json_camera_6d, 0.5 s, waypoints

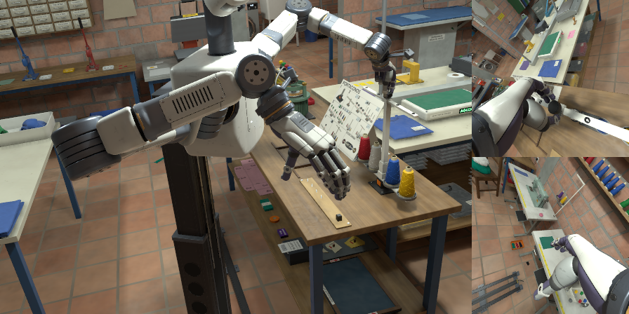R 145 45 821, 10 90 43, 82 17 -54, 96, tips 15 -12 123, 21 106 124, 4 106 125, -13 107 122, -28 104 102. L 567 -242 1656, 10 89 44, -52 42 -74, 33, tips 15 -23 124, 24 -71 125, 7 -71 125, -10 -40 66, -22 -40 59. Base. Camera 976, -10 -89 -44
{"right": {"position": [0.145, 0.045, 0.821], "rotation": [0.562, -0.408, 0.720, 0.822, 0.175, -0.542], "gripper": 0.096, "thumb": [0.015, -0.012, 0.123], "index": [0.021, 0.106, 0.124], "middle": [0.004, 0.106, 0.125], "ring": [-0.013, 0.107, 0.122], "little": [-0.028, 0.104, 0.102]}, "left": {"position": [0.567, -0.242, 1.656], "rotation": [0.847, 0.155, -0.508, -0.522, 0.420, -0.742], "gripper": 0.033, "thumb": [0.015, -0.023, 0.124], "index": [0.024, -0.071, 0.125], "middle": [0.007, -0.071, 0.125], "ring": [-0.010, -0.040, 0.066], "little": [-0.022, -0.040, 0.059]}, "base": [0.000, 0.000, 0.000]}

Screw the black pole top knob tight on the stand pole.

{"right": {"position": [0.146, 0.046, 0.820], "rotation": [0.562, -0.408, 0.719, 0.822, 0.176, -0.542], "gripper": 0.096, "thumb": [0.015, -0.012, 0.123], "index": [0.021, 0.106, 0.124], "middle": [0.004, 0.106, 0.125], "ring": [-0.013, 0.107, 0.122], "little": [-0.028, 0.104, 0.102]}, "left": {"position": [0.568, -0.242, 1.654], "rotation": [0.812, 0.183, -0.555, -0.576, 0.411, -0.707], "gripper": 0.022, "thumb": [0.015, -0.025, 0.124], "index": [0.024, -0.066, 0.126], "middle": [0.007, -0.061, 0.125], "ring": [-0.010, -0.040, 0.066], "little": [-0.021, -0.040, 0.059]}, "base": [0.000, 0.000, 0.000]}
